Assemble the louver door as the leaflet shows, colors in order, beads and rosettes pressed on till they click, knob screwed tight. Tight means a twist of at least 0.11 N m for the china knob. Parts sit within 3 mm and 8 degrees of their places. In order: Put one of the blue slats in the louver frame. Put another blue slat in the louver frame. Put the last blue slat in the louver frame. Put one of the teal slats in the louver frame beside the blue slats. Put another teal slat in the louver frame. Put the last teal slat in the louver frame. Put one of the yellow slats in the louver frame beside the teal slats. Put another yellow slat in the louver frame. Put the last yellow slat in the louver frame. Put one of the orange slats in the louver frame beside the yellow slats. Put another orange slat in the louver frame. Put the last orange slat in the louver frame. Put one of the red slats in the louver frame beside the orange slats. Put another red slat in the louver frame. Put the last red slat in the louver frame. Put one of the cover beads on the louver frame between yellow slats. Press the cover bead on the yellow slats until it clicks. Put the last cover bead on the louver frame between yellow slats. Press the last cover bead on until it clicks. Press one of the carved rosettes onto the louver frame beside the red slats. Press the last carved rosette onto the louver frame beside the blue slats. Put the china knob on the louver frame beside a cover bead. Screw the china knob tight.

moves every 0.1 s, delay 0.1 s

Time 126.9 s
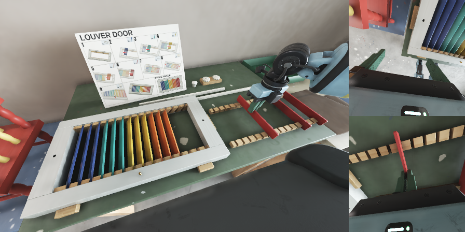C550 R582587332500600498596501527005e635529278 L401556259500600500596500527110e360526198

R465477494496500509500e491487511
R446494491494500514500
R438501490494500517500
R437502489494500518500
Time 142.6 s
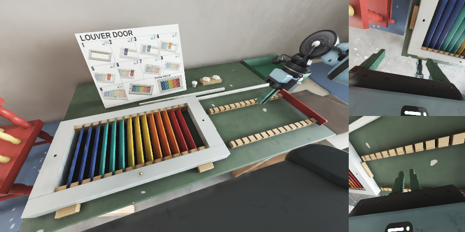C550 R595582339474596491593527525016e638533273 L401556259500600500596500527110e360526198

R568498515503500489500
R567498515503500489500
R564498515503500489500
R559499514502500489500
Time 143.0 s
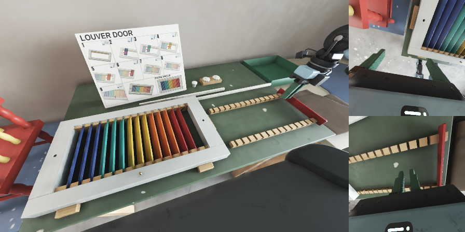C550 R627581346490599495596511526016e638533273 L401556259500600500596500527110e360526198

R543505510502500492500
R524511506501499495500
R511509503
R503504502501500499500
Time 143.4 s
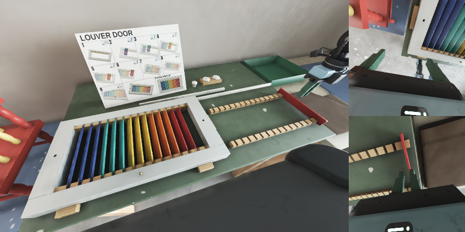C550 R642583349499600497596502527016e637533274 L401556259500600500596500527110e360526198

hold
hold
R500507500
R499514501
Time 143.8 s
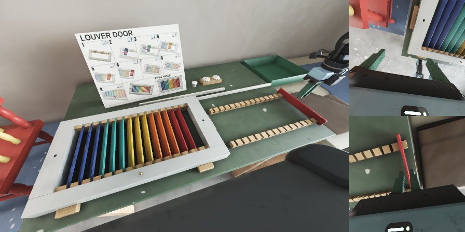C550 R643584349500600498596501527016e638534274 L401556259500600500596500527110e360526198

R499516501
R500514500500500500484
R500508499
hold
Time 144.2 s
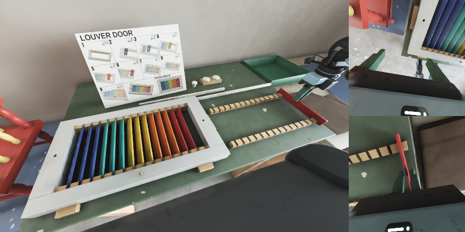C550 R643590349500600498596501526006e638535274 L401556259500600500596500527110e360526198

hold
R500499500
R500490500
R499479500
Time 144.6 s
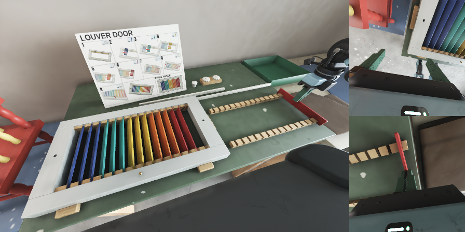C550 R643589349500600498596501526005e638535274 L401556259500600500596500527110e360526198

R492468498500500501500
R481464496499500503500
R463477492497500506500
R445494489496499509500
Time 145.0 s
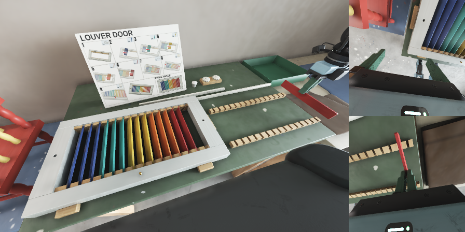C550 R637577348497600497596504526005e638533274 L401556259500600500596500527110e360526198

R437501487496500511500
R436502486496500512500
R436503485495500511500
R435502486496500511500e497498505
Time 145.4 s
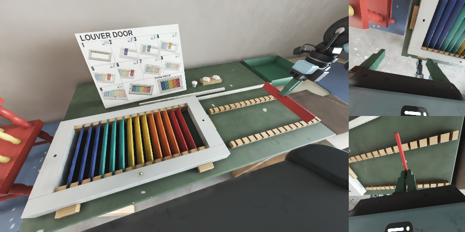C550 R610577342482598491595519526005e638534274 L401556259500600500596500527110e360526198

R435502486496499512500e496497507 Le501498499
R436502486496499512500e495498509
R436502486496500511500e493500512
R435501487496500511500e491499514
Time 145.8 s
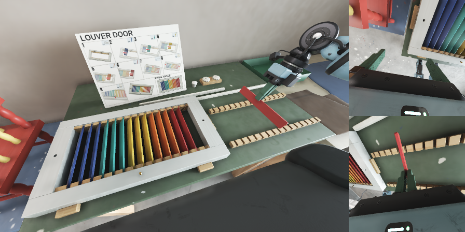C550 R579577336465593485589537525005e636533278 L401556259500600500596500527110e360526198

R435502486495500511500e490499516
R436502486496500511500
R436502486496500511500
R437501487496500512500
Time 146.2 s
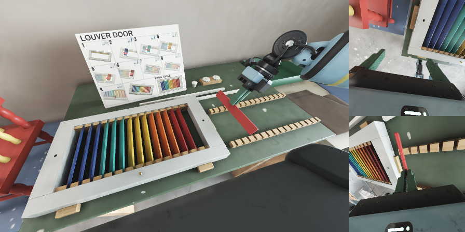C550 R551578330452585479582552522005e630533286 L401556259500600500596500527110e360526198

R439502487496500511500e483500521
R445504488497500509500
R460507491498500506500
R476510494499501504500
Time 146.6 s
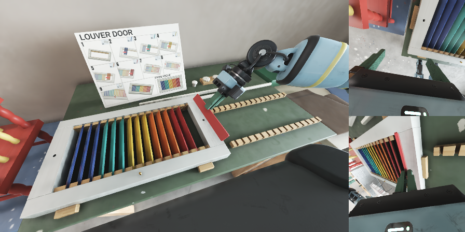C550 R529579324442578475575563520005e623533294 L401555258500600500596500527110e360526198

R489508497
hold
R499500500
hold
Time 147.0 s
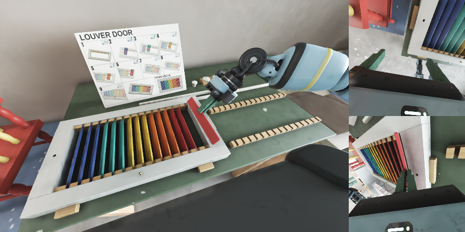C550 R526581324440576476574564519005e622534295 L401555258500600500596500527110e360526198

hold
R500501500
R499503499
R497504499
R496504499
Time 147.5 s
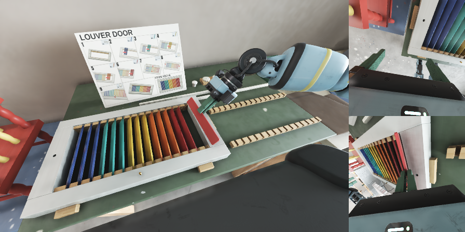C550 R525582323440576476574564519005e622534295 L401555258500600500596500527110e360526198

R497504499
R497505500
R497505501
R497504500501501500500
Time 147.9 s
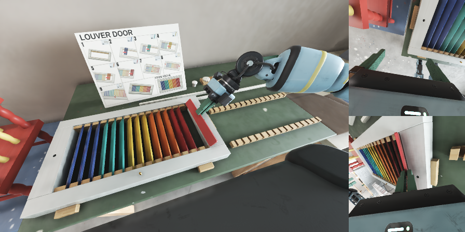C550 R524584323440576476574564519005e621535296 L401555258500600500596500527110e360526198

R497504499502502501500
R497504498503502501500
R497503498
R498502499501501500500
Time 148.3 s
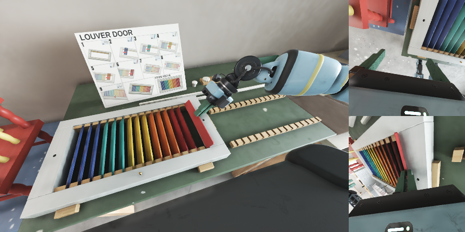C550 R522586323439577479574564519005e621535296 L401555258500600500596500527110e360526198

hold
hold
R500498500500500500510
R500497500500500500508
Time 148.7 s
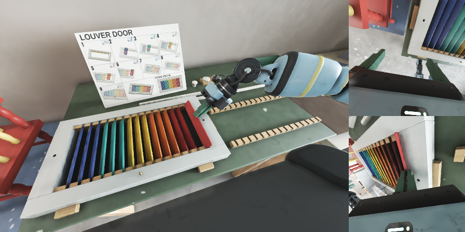C550 R522586322439577480574564519005e621535295 L401555258500600500596500527110e360526198

R500497500
hold
hold
hold
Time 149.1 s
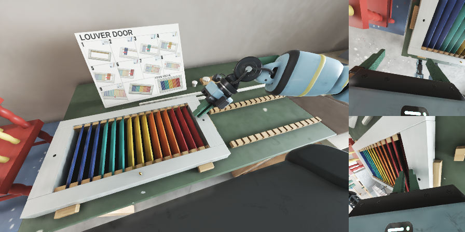C550 R522585323439577480574564519013e621535295 L401555258500600500596500527110e360526198

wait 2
R508490502
R516480506501498500513
R526481515507491497500
R534489525513482494500
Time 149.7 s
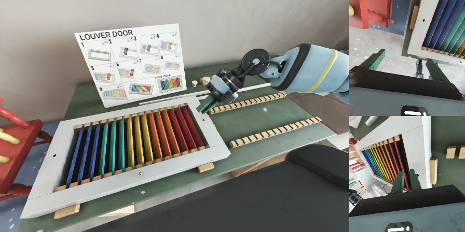C550 R527580325440577480574563523025e623534294 L401555258500600500596500527110e360526198

R539496532516476493500e498493502
R541500535518474492500e495493504
R543501536518473491500e495496504
R544502536517472491500e494495506
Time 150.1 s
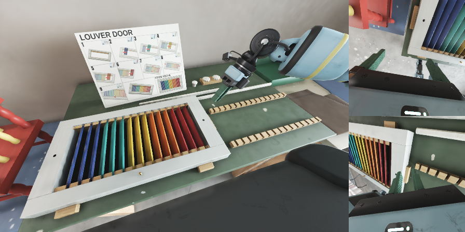C550 R547578341457589483561542567026e622532294 L401556259500600500596500527110e360526198

R544503537516471491500
R544502537515471490500
R544501537514470489500
R543501536512470489500
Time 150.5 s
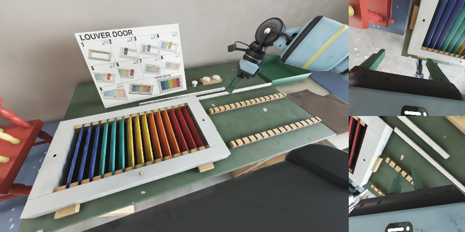C550 R564579354474596488534521592026e620530296 L401555258500600500596500527110e360526197

R544501537511469489500
R544502537510469488500
R540511534509472489500
R534521529508477490500
